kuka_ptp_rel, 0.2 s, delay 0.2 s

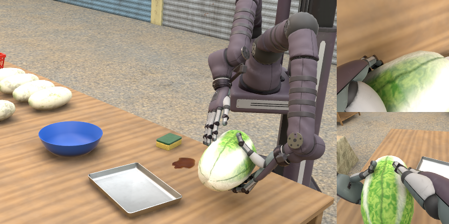R joints -79 69 -5 78 36 18 15, 196 496 202, -55 26 -80, 68 69 -24, 31, tips 61 118 83, 27 158 111, 4 170 117, -18 161 111, -40 133 100. L joints 95 41 7 88 46 70 31, 231 610 143, 89 -45 4, -4 1 100, 114, tips 15 48 121, 21 -134 123, 4 -136 122, -12 -135 118, -31 -134 100. Torso joints 342. Camera 485 1985 803, -4 -94 -35, -100 2 5

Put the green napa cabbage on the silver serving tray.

R: PTP_REL {A1 -3.53, A2 0.68, A3 -3.81, A4 -1.49, A5 -4.03, A6 1.93, A7 0.98}
R: GRIP(15.8)
L: PTP_REL {A1 2.27, A2 3.10, A3 2.22, A4 -0.74, A5 4.08, A6 3.39, A7 -1.47}
L: SET_thumb({thumb_x -0.6, thumb_y 0.0, thumb_z -1.1})
L: SET_index({index_x 0.0, index_y 1.1, index_z -0.5})
